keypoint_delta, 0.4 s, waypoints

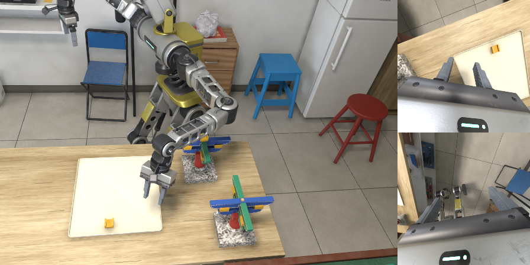R -506 861 1480, 0 100 0, -54 0 84, 110. L -56 1016 729, -13 95 -30, -91 1 42, 47. Base. Camera 1204, 7 69 72, 100 -10 0

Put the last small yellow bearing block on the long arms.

R500500500 L378570517524486435536487489 B500500500
